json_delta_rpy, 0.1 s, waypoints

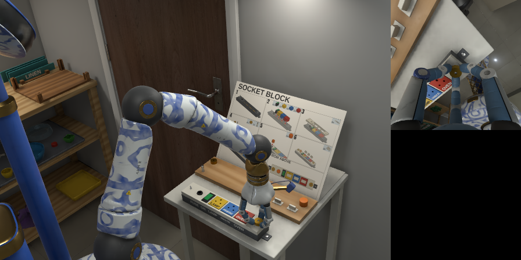R 468 -20 55, 0 0 -100, -89 -45 0, 19, tips 0 -18 146, 15 8 146, -15 9 147. Base. Camera -102 -731 934, 41 75 -52, 84 -53 -10

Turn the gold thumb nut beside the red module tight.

{"arm": {"position": {"x": -0.2, "y": 0.1, "z": -0.4}, "rotation": {"roll": 0.0, "pitch": 0.0, "yaw": -18.0}, "grip": 0.14, "thumb": {"thumb_x": 0.0, "thumb_y": -0.7, "thumb_z": -0.1}, "index": {"index_x": 1.0, "index_y": 1.0, "index_z": 0.0}, "middle": {"middle_x": -0.8, "middle_y": -0.2, "middle_z": -0.1}}, "base": {"forward": 0.1, "left": 0.7, "turn_left": 0.0}}
